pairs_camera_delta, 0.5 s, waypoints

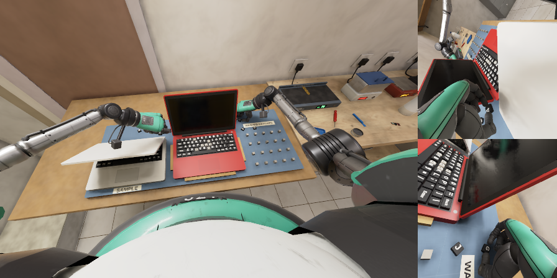R 168 -102 776, 0 53 85, -94 -28 18, 8, tips 17 30 107, 18 64 107, 6 43 74, -10 40 66, -21 39 60. L -214 -29 640, -2 23 97, -100 1 -3, 4, tips 18 -33 106, 18 -60 108, 7 -44 68, -10 -41 60, -22 -40 54. Base. Head -7 58. Camera 1465, 0 -53 -85

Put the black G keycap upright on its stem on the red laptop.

R: position x=+1 y=+0 z=+1 grip=-1 thumb thumb_x=+0 thumb_y=+0 thumb_z=+0 index index_x=+0 index_y=+0 index_z=+1 middle middle_x=+0 middle_y=+0 middle_z=+0 ring ring_x=+0 ring_y=+0 ring_z=+0 little little_x=+1 little_y=+0 little_z=-1 | L: position x=+124 y=+13 z=+14 rotation rx=-0.5 ry=-3.8 rz=-6.7 grip=-3 thumb thumb_x=+0 thumb_y=-2 thumb_z=-1 index index_x=+0 index_y=+3 index_z=-1 middle middle_x=+0 middle_y=-1 middle_z=+0 ring ring_x=+0 ring_y=+0 ring_z=+1 little little_x=+1 little_y=+0 little_z=+0 | base forward=+0 left=+0 turn_left=+0.0 | head pan=+0.1 tilt=+0.0
